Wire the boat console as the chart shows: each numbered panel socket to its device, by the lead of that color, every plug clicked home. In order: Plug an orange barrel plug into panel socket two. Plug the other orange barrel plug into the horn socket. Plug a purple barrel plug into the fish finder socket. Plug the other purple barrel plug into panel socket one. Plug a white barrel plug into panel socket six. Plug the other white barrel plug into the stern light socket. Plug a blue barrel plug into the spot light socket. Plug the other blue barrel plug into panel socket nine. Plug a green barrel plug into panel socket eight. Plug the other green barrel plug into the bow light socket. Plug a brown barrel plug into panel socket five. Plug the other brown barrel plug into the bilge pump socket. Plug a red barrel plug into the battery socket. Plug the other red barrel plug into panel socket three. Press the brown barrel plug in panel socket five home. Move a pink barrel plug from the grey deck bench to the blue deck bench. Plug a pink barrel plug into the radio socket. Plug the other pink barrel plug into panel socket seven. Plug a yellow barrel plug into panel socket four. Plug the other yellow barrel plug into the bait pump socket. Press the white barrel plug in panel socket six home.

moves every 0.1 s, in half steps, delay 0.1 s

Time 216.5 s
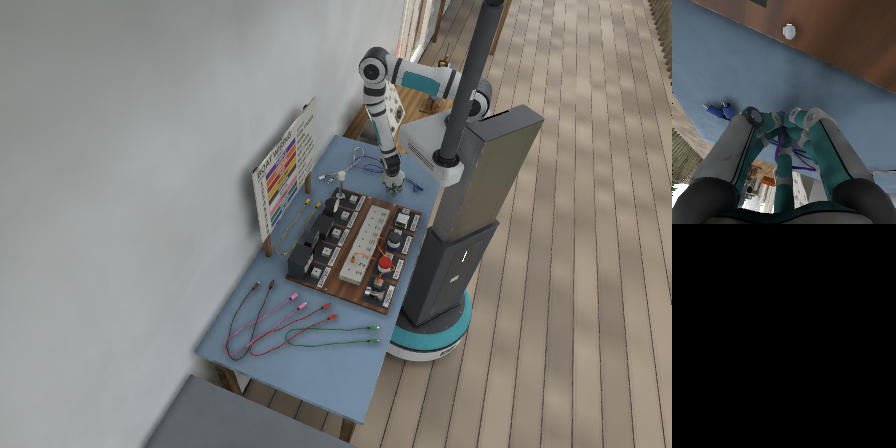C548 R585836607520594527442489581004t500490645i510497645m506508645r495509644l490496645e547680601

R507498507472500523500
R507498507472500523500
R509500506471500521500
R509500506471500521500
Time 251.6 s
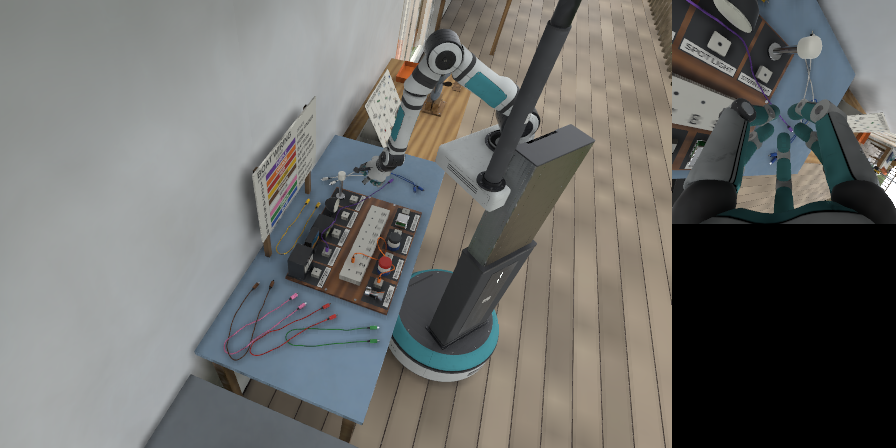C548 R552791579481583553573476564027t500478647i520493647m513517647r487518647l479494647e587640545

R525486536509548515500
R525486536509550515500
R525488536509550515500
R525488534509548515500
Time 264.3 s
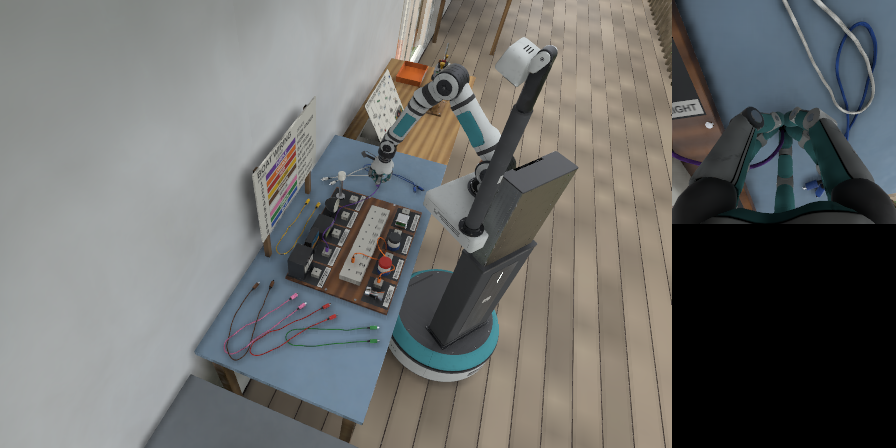C548 R567835618494599513599504514007t500489645i510497645m506509645r494512646l488493646e610683580

R503502495489498496500
hold
hold
hold
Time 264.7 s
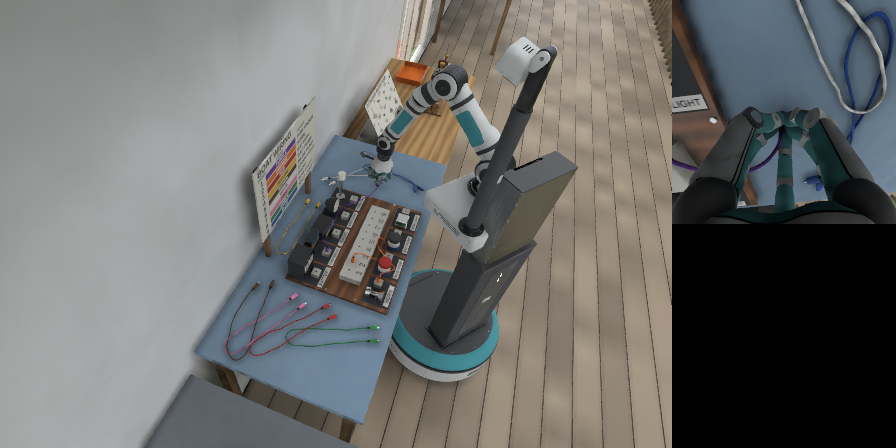C548 R567835617497600506599502514007t500489645i510497645m506508645r494512646l488494646e609684581

hold
R498500509482500491500
R493500518462500483500
R491502518456500480500
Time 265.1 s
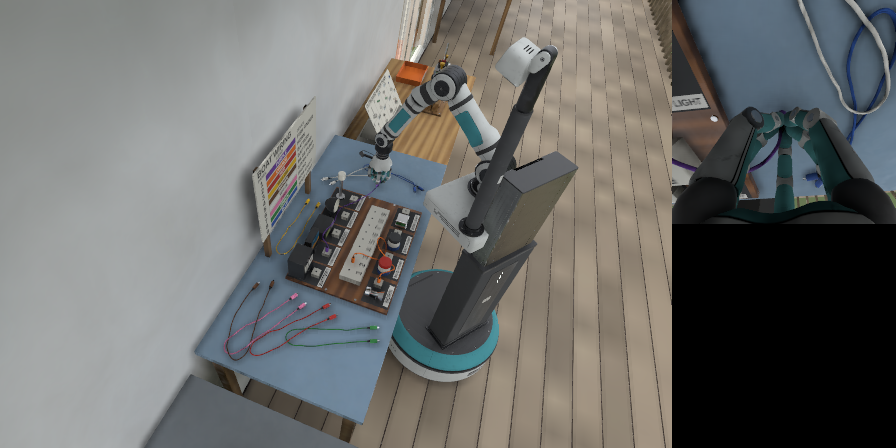C548 R566835619504600493599497514007t500489645i510497645m506508645r493512646l488494646e608689586

R496504511458500481500
R499504506467500486500
R501502504476500490500
R500502500487500494500
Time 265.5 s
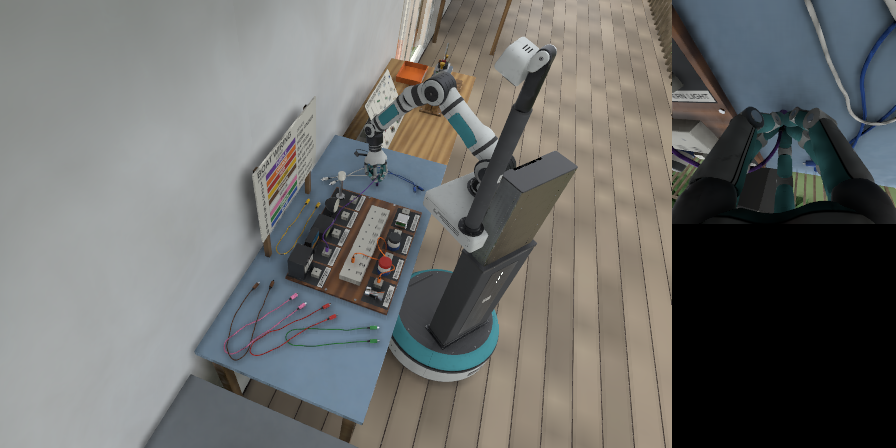C548 R566835620514594470598490516007t500489645i510497645m506508645r494511646l488494646e605698592

R502500500
hold
hold
hold
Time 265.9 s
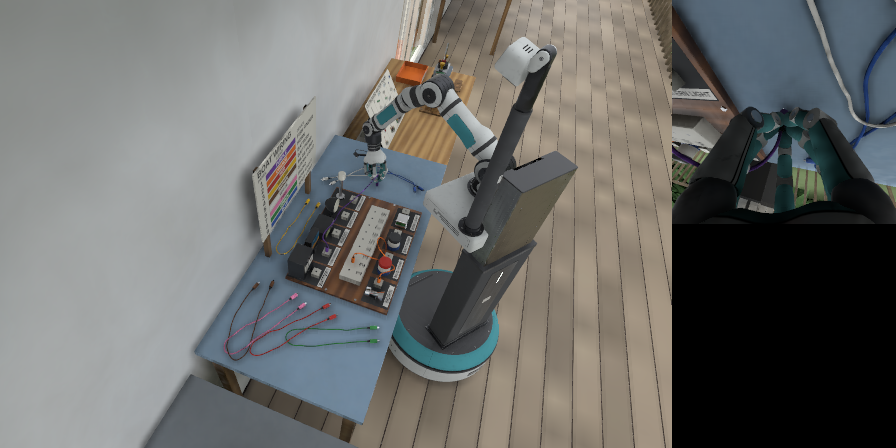C548 R566836620516593467598489516007t500489645i510497645m506508645r493511646l488494646e604701594

hold
R500504500
R500506502502500502500
R502504500514500508500
R506502497527500513500
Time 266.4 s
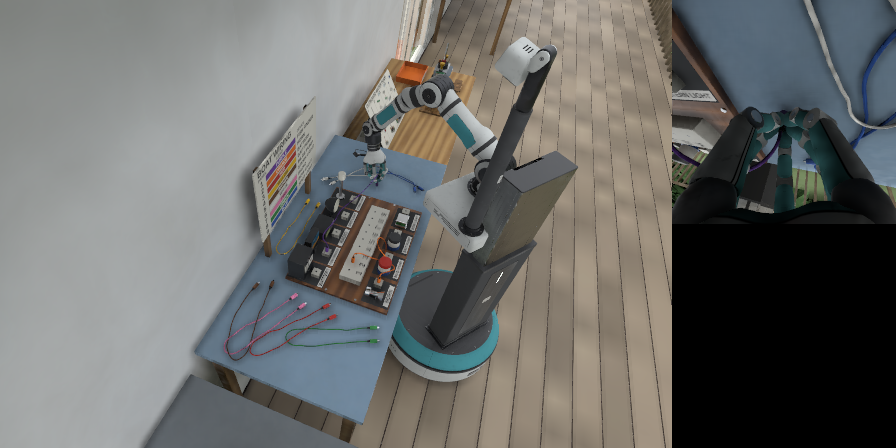C548 R565836621516593467598489516006t500489645i510497645m506508645r493511646l488494646e604701594

R506500491533500516500
R508498488535500516500
R508498486535500516500r502495498
R508500488533500516500
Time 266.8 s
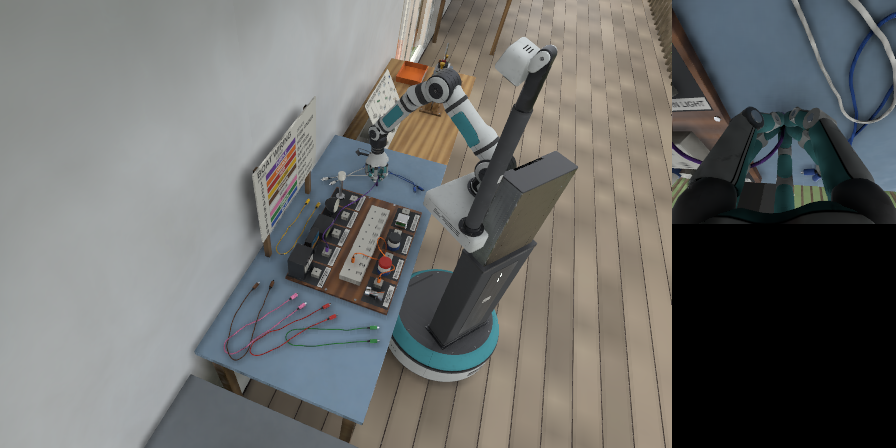C548 R565835621505599489599496514006t500489646i510497646m506508645r494511645l489495645e607691588

R508502490531500515500
R508502490527500513500
R506502491520500511500
R506502491502500502500
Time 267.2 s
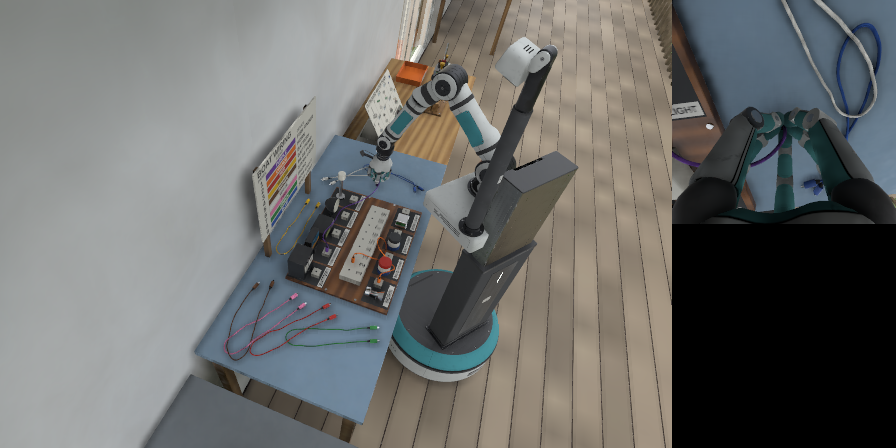C548 R566835620494599512599504514006t500489645i510497645m507507645r495510645l489495645e609684581

R508504490486500492500
R507504493484500493500
hold
hold
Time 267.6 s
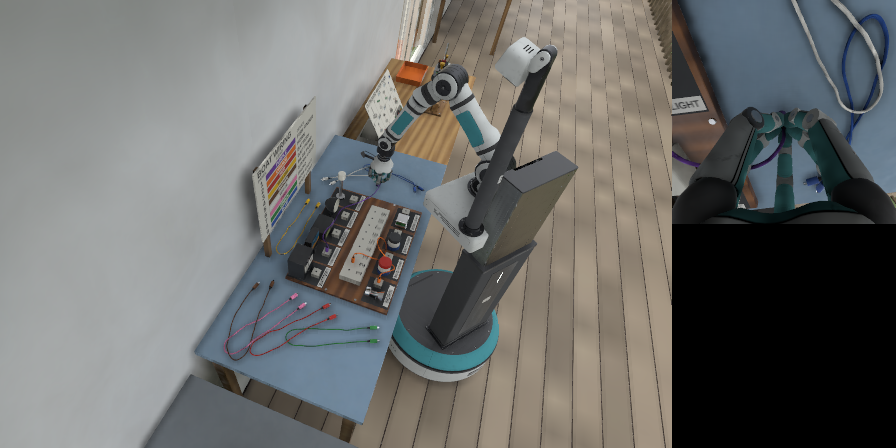C548 R567835618496600507599503514004t500490645i509497645m506507644r495509645l490496644e609684581

Rt500502499i497502498m497497499r502495498l504502499
Ri496502497m497497498l504502498
R502500500t500503499
Ri496502498l504503498
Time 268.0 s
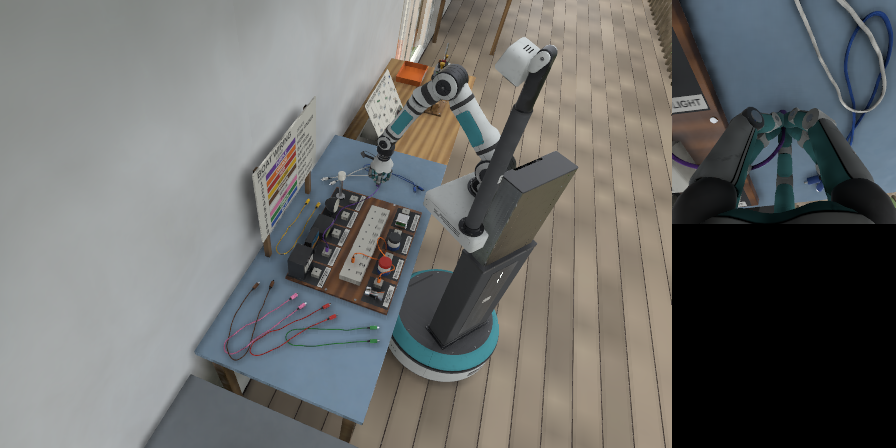C548 R567835617496600507599503514004t500490645i508497644m506507645r495509645l490496645e609684581

R502500500r502495497
R504498499l505503498
Rt500503498i495502497m496496497r502494497
R502498500t500504498i494502497m496495497r503493496l506503497
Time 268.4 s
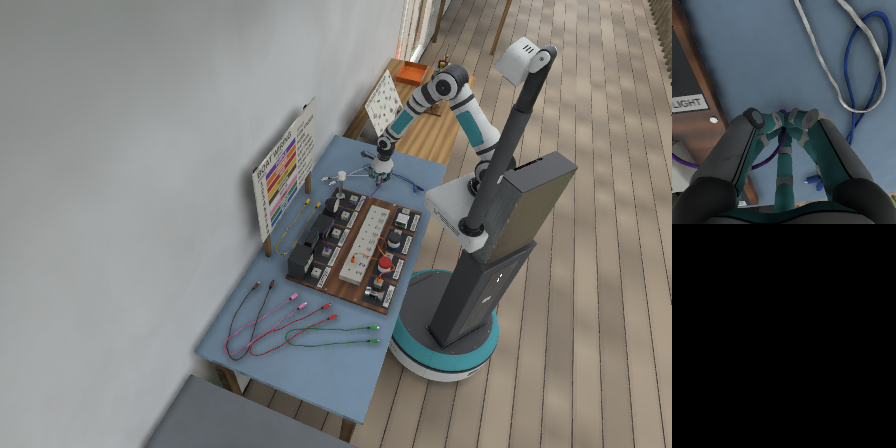C548 R567835617496600507599503514003t500490645i508497645m506507645r495509645l491496645e610684581

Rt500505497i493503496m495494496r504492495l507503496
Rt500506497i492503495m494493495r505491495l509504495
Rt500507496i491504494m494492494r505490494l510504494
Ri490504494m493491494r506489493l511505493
